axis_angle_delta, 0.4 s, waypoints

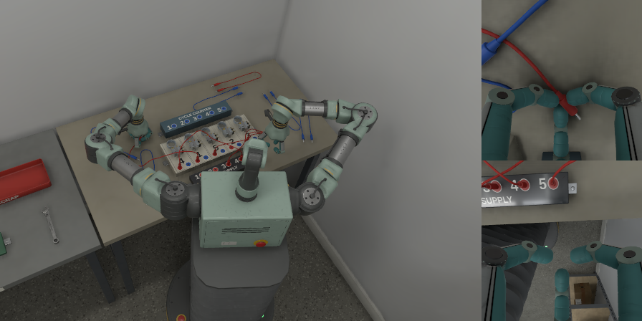R 383 -169 186, 0 0 -100, -13 -99 0, 24, tips 0 -20 132, 17 10 133, -17 10 132. L 543 385 -2, 0 0 -100, 58 82 0, 10, tips 0 15 131, 10 -7 130, -10 -7 131. Base. Camera -622 194 1540, 56 -14 -81, -7 -99 11

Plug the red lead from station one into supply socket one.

right position: 0.0 0.0 0.0; gripper: 2.4; thumb: 0.0 0.0 0.0; index: 0.1 0.0 0.0; middle: 0.0 0.0 0.0
left position: 0.0 0.0 3.6; rotation: -0.66 0.73 -0.19 0.1; gripper: 0.0; thumb: 0.0 -0.6 -0.3; index: -0.2 0.5 -0.2; middle: 0.3 0.5 -0.2
base: 0.0 0.0 0.0
